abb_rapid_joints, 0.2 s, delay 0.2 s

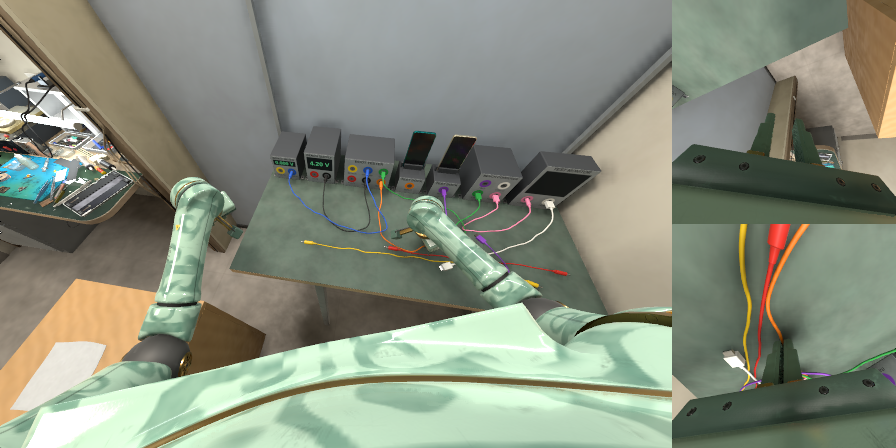R joints 11 28 -22 95 46 -120 145, 386 -370 23, 4 -41 -91, 99 10 0, 2. L joints 23 6 -14 95 25 -109 77, 531 254 125, 44 25 -87, -51 86 -1, 26. Torso joints 430. Base. Head -11 57. Camera 107 -13 654, 54 -10 -84, -19 -98 0
T_ROB_R: MoveAbsJ [10.6,27.9,-22.0,94.5,45.8,-119.6,144.6], vmax, fine, tool0;
T_ROB_R: g_MoveTo 2.5;
T_ROB_L: MoveAbsJ [22.5,6.5,-13.6,94.6,25.5,-108.5,76.9], vmax, fine, tool0;
T_ROB_L: g_MoveTo 25.8;
Set_torso [429.7];
Set_base [0.0,0.0,0.0];
Set_head [-10.9,56.6];

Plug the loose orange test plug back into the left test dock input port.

T_ROB_R: MoveAbsJ [10.8,27.2,-22.4,94.6,45.3,-120.0,144.8], vmax, fine, tool0;
T_ROB_R: g_MoveTo 0.0;
Set_base [-0.1,0.0,0.0];
